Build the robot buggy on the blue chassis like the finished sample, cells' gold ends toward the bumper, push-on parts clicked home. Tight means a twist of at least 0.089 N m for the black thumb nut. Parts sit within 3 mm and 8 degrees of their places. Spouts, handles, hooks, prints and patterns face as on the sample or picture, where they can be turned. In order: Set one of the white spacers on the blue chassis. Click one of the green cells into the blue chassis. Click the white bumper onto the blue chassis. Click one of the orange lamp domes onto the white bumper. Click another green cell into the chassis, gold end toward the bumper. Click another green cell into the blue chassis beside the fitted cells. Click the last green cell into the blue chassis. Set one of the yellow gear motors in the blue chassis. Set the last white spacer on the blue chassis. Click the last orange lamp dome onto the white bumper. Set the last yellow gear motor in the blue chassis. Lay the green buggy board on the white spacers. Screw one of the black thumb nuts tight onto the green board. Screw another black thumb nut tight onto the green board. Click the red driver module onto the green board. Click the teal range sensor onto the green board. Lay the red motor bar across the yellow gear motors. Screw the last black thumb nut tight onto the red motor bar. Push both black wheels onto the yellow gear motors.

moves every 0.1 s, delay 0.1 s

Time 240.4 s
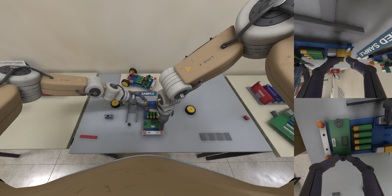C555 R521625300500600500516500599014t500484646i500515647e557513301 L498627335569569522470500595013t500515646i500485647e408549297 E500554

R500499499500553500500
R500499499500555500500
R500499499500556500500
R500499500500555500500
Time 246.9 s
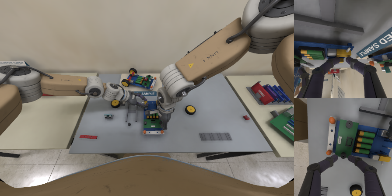C555 R521622300500600500483500599025t500479646i500520646e557510300 L498627335569569522470499595013t500515646i500485647e408549297 E500554

hold
R501502500500504500500
R501505500500506500500
R501506500500506500500
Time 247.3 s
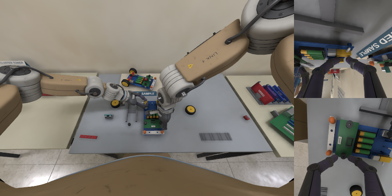C555 R521623300500600500486500599025t500479646i500520646e557510300 L498627335569569522470499595013t500515646i500485647e408549297 E500554

R501506499500506500500t500506500i500496501
R501503499500505500500
R501500499500504500500t500506500i500495500
R500499499500503500500t500506500i500494500
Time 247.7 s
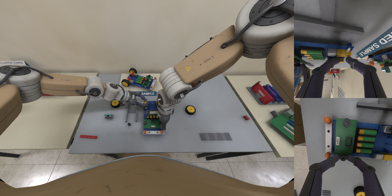C555 R521625300500600500495500600016t500484646i500517647e557513301 L498627335569569522470499595013t500515646i500485647e408549297 E500554

R500499499500503500500t500503500i500494500
R501500499500503500500t500504498i500494498
R501500499500507500500t500510495i500485493
R500500499500526500500t500516492i500477488
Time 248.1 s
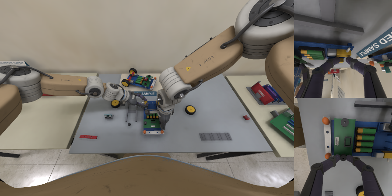C555 R521626300500600500502500600012t500486646i500515647e557514301 L498627335569569522470500595013t500515646i500485647e408549297 E500554

R500499499501546500500t500516492i500476488
R500499499501556500500t500516493
R500499499500557500500
R500499500500557500500
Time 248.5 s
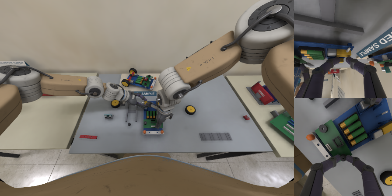C555 R521626300500600500564500577010t500487646i500514646e559517302 L498627335569569522470499595013t500515646i500485647e408549297 E500554

R500499500500556500500
R500498500501557500500e505509502
R501499500501557500500
R501499500500558500500
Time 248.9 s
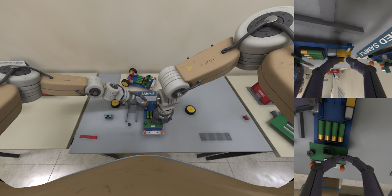C555 R520626301500600500600500503010t500487646i500514646e563522304 L498627335569569522470499595013t500515646i500485647e408549297 E500554

R501498500500558500500
R501499500501557500500
R500499500501557500500
R500498499500558500500e503508501
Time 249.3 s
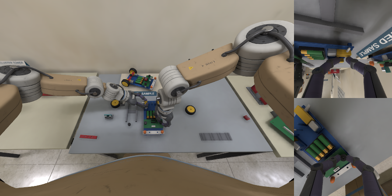C555 R521626301500600500566500425010t500487646i500514646e566527304 L498627335569569522470499595013t500515646i500485647e408549297 E500554

R501499499500557500500
R501499499500556500500
R501498499500557500500e505507500
R501499499500557500500e501500500
